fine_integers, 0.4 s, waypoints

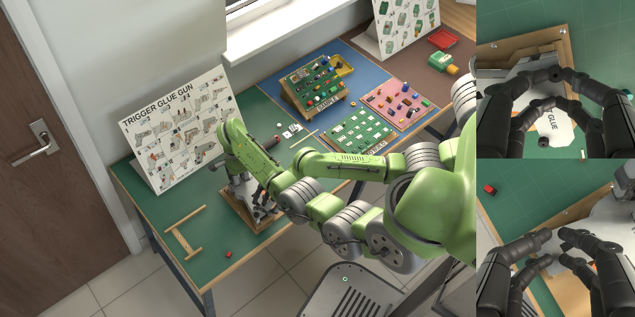R 473 69 818, 38 37 -85, 70 -71 0, 6, tips 18 -11 147, 18 10 146, -18 11 147, -18 -11 147. L 599 27 811, -3 -6 -100, 88 -48 0, 12, tips 21 13 146, 18 -15 146, -18 -4 145, -18 5 145. Base. Camera 122 643 2009, 36 -46 -81, -80 -61 0
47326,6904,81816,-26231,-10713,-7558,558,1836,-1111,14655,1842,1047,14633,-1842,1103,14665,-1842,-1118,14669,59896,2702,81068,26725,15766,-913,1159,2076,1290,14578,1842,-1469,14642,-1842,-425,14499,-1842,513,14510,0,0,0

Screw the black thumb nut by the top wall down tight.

47127,6734,81183,-26256,-10754,-7478,563,1836,-1079,14699,1842,1078,14645,-1842,1325,14843,-1842,-1400,14816,59934,2982,81068,27512,14407,-1044,0,1779,-1310,13178,2042,2431,12242,-1842,2968,12077,-1842,-2810,12094,30,-8,-3
